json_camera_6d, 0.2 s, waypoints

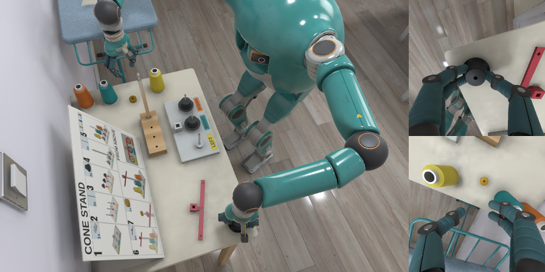R -284 -243 1090, -1 50 87, -72 60 -35, 41, tips 0 -30 145, 12 29 146, -12 29 146. L 101 260 931, -1 49 87, -100 -2 0, 30, tips 0 23 145, 12 -23 146, -12 -24 146. Base. Camera 964, 2 -49 -87
{"right": {"position": [-0.284, -0.243, 1.090], "rotation": [0.699, 0.625, -0.348, -0.715, 0.603, -0.354], "gripper": 0.041, "thumb": [0.000, -0.030, 0.145], "index": [0.012, 0.029, 0.146], "middle": [-0.012, 0.029, 0.146]}, "left": {"position": [0.101, 0.260, 0.931], "rotation": [-0.022, 0.872, -0.490, -1.000, -0.023, 0.002], "gripper": 0.030, "thumb": [0.000, 0.023, 0.145], "index": [0.012, -0.023, 0.146], "middle": [-0.012, -0.024, 0.146]}, "base": [0.000, 0.000, 0.000]}

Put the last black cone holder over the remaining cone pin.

{"right": {"position": [-0.284, -0.243, 1.090], "rotation": [0.699, 0.625, -0.348, -0.715, 0.603, -0.354], "gripper": 0.041, "thumb": [0.000, -0.030, 0.145], "index": [0.012, 0.028, 0.146], "middle": [-0.012, 0.029, 0.146]}, "left": {"position": [0.093, 0.228, 0.909], "rotation": [-0.022, 0.871, -0.491, -1.000, -0.025, 0.000], "gripper": 0.015, "thumb": [0.000, 0.008, 0.140], "index": [0.012, -0.011, 0.143], "middle": [-0.012, -0.011, 0.143]}, "base": [0.000, 0.000, 0.000]}
